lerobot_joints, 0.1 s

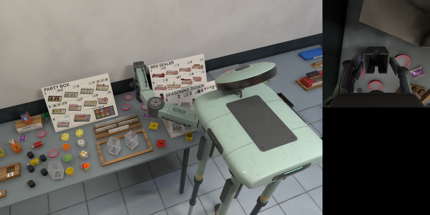R joints -57 93 87 65 -91 -94 62, 810 271 834, 0 0 -100, -94 -34 0, 70. Torso joints 611. Base. Camera -509 607 2107, 65 -24 -72, -35 -94 0
{"j1.pos": -57.3, "j2.pos": 93.1, "j3.pos": 86.7, "j4.pos": 64.7, "j5.pos": -91.4, "j6.pos": -94.4, "j7.pos": 62.4, "grip.pos": 58, "t1.pos": 611.3, "forward.pos": 0.0, "left.pos": 0.0, "turn_left.pos": 0.0}

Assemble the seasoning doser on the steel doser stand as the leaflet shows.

{"j1.pos": -57.3, "j2.pos": 93.1, "j3.pos": 86.6, "j4.pos": 64.7, "j5.pos": -91.4, "j6.pos": -94.4, "j7.pos": 62.5, "grip.pos": 44, "t1.pos": 611.3, "forward.pos": 0.0, "left.pos": 0.2, "turn_left.pos": 0.0}
